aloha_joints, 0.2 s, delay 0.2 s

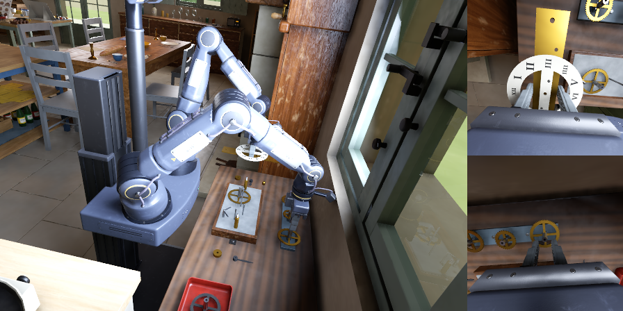R joints -26 53 -16 77 -8 56 20, 550 -72 90, 0 0 -100, 1 -100 0, 25. L joints -11 11 -12 120 -23 51 14, 359 248 150, -1 0 -100, 0 -100 0, 48. Torso joints 465. Base. Camera 404 -833 750, -10 86 -50, 98 18 12
[-0.186, 0.190, -0.216, 2.102, -0.405, 0.888, 0.238, 0.44, -0.445, 0.926, -0.277, 1.348, -0.140, 0.983, 0.342, 0.23, 0.465, 0.000, 0.000, 0.000]

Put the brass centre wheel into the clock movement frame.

[-0.188, 0.187, -0.215, 2.100, -0.404, 0.894, 0.238, 0.34, -0.436, 0.952, -0.275, 1.355, -0.140, 0.949, 0.343, 0.23, 0.466, 0.000, 0.000, 0.000]
